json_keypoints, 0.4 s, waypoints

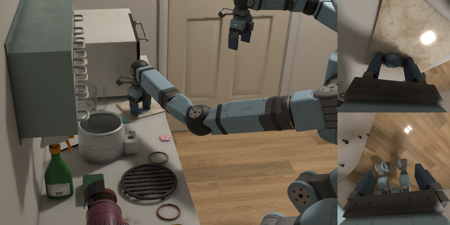R 563 -103 259, 0 0 -100, 0 -100 0, 94. L 806 233 19, 0 0 -100, -13 -99 0, 55. Camera -247 1540 954, 50 -71 -49, -81 -58 2
{"right": {"points": [563.2, -103.3, 378.9, 563.2, -46.3, 258.9, 563.2, -160.3, 258.9]}, "left": {"points": [806.4, 233.6, 139.2, 801.4, 196.3, 19.3, 811.0, 270.7, 19.2]}}

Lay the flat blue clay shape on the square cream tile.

{"right": {"points": [562.6, -103.5, 379.3, 562.6, -46.6, 259.2, 562.6, -160.6, 259.3]}, "left": {"points": [797.3, 232.2, 135.2, 790.6, 195.2, 15.2, 804.1, 269.0, 15.2]}}
